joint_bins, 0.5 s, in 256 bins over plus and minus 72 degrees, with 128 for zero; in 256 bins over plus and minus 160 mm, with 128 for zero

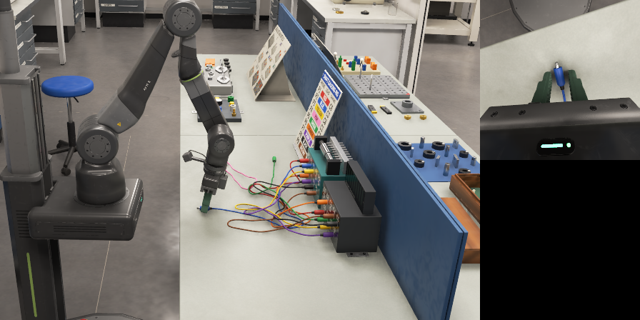R joints -9 41 113 5 36 -168, 376 -2 876, -19 2 -98, 13 99 0, 27. Torso joints 507. Base. Camera 420 -1662 1786, 3 91 -41, 100 -2 3

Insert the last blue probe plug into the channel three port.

128 127 128 128 129 128 0 128 128 128 128
